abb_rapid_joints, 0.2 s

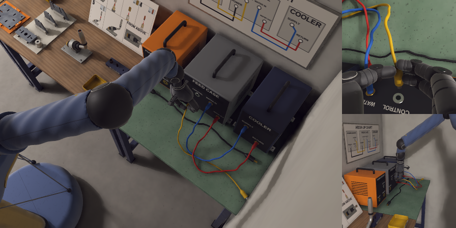R joints -12 126 -21 104 -51 12 43, 533 -842 951, 1 -23 -97, 40 89 -21, 5, tips 0 -17 159, 15 4 160, -15 17 161. Torso joints 639. Base. Camera -155 -974 2281, 43 13 -90, 28 -96 -1
MoveAbsJ [-12.5,125.6,-21.5,104.2,-51.2,12.1,43.4], vmax, fine, tool0;
g_MoveTo 4.7;
Set_thumb [0.0,-17.1,158.7];
Set_index [15.2,3.6,160.2];
Set_middle [-15.2,16.5,160.9];
Set_torso [638.7];
Set_base [0.0,0.0,0.0];

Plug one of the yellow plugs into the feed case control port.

g_MoveTo 0.0;
Set_thumb [0.0,-8.1,154.7];
Set_index [15.2,-2.4,156.2];
Set_middle [-15.2,7.5,156.9];
